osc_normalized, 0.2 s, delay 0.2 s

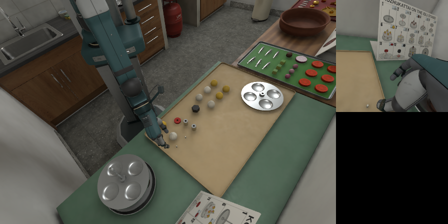R 600 188 119, 7 36 -93, 99 -16 2, 32, tips 15 14 124, 15 79 125, 7 43 74. Camera 931 201 705, -61 3 -79, 23 96 -14

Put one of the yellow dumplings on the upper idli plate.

[-0.114, 0.268, -0.040, -0.042, 0.000, 0.169, 0.33, 0.000, 0.000, 0.000, 0.000, 0.000, 0.000, 0.000, 0.000, 0.000]
